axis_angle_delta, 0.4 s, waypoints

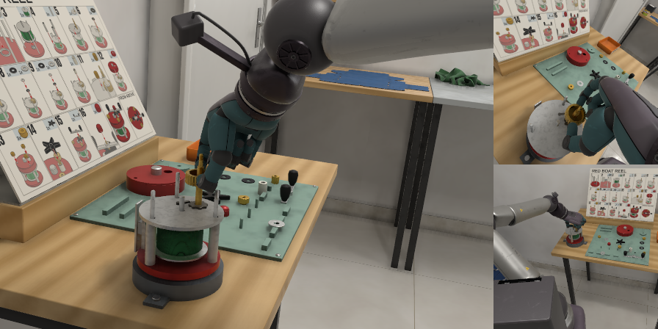R 575 -91 112, 31 2 -95, 7 -100 0, 18, tips 17 24 107, 17 68 108, 6 45 63, -10 42 56, -22 42 50. Base. Camera 588 554 339, -10 -95 -29, -99 8 8

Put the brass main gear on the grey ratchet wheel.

position: 0.0 -0.1 -2.7; gripper: 0.3; thumb: 0.0 0.3 -0.1; index: 0.1 -0.4 -0.2; middle: 0.0 0.0 0.0; ring: 0.0 0.1 0.0; little: 0.0 0.0 0.0
base: 0.0 0.0 0.0
